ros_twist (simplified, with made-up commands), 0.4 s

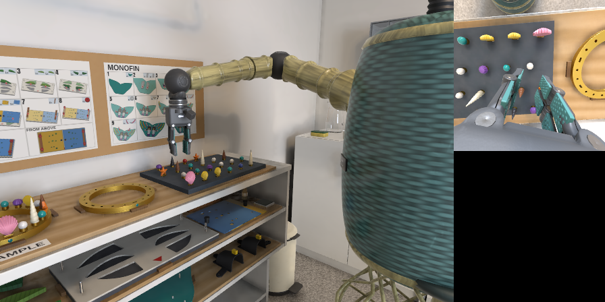R 690 -285 951, 0 0 -100, 79 61 0, 34. Base. Camera 332 661 1162, 19 -96 -21, -98 -20 0

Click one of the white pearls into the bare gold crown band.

twist: {linear: {x: -0.002, y: 0.000, z: -0.015}, angular: {x: 0.00, y: 0.00, z: 0.00}}
gripper: {position: 0.034}
cmd_vel: {linear: {x: 0.000, y: 0.000}, angular: {z: 0.000}}
